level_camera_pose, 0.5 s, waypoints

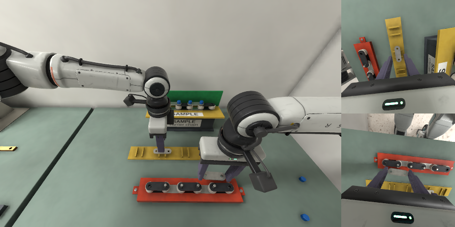R 134 402 156, 0 100 0, -100 0 5, 74. L -35 411 278, 0 100 0, 1 0 100, 42. Base. Camera 484, 0 68 74, 100 0 0
R533600289500600500400500505074 L491603320500600500501500600042 B500500500

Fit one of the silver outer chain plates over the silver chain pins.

R528602283500600500400500500060
